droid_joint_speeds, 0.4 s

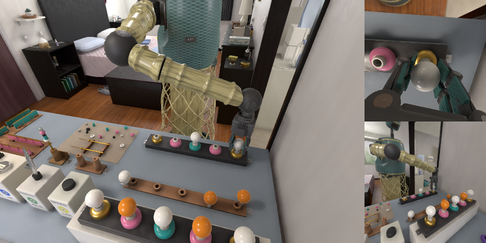R joints 86 7 72 89 86 71 -69, 677 195 80, 0 1 -100, 47 88 1, 41. Torso joints 790. Camera 1251 -50 656, -79 0 -61, 1 100 -1

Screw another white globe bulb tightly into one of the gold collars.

[-0.01, 0.01, 0.02, 0.00, -0.02, 0.01, 1.92, 0.68, -0.004]
